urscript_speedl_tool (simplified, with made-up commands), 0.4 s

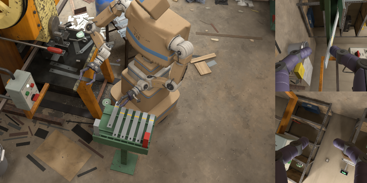R -289 1549 1120, -55 41 -73, 83 33 -45, 42, tips 0 -30 146, 0 29 147. L -49 1670 1007, -73 12 -68, -9 -99 -8, 30, tips 0 22 146, 0 -24 146. Base. Camera 1655, 4 83 56, 100 -5 0

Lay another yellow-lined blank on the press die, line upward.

right: speedl(in_tool([0.000, 0.000, 0.000, 0.00, 0.00, 0.00]), a=5)
right: rq_move(169)
right: set_thumb([0.000, 0.000, 0.000])
right: set_index([0.000, 0.000, 0.000])
left: speedl(in_tool([0.001, 0.026, -0.003, -0.01, -0.02, -0.01]), a=5)
left: rq_move(194)
left: set_thumb([0.000, 0.016, 0.005])
left: set_index([0.000, 0.000, 0.000])
set_base([0.000, 0.000, 0.000])
